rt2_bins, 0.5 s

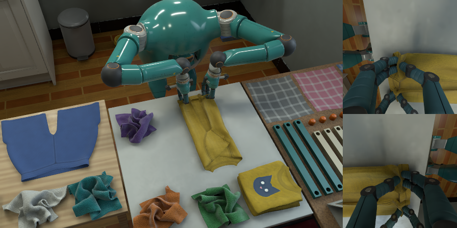R 353 -60 798, 0 10 -100, -100 1 0, 0, tips 0 -7 141, 12 10 144, -12 11 145. L 356 57 799, 0 -10 -100, 100 -1 0, 0, tips 0 7 141, 12 -11 144, -12 -11 144. Base. Camera 1294 -433 1993, -58 19 -79, 29 96 2

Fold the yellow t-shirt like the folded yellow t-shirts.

0 130 128 128 128 128 128 255 128 130 127 128 126 127 128 126 127 131 128 128 128 128 128 255 128 126 126 128 130 127 128 130 127 128 128 128
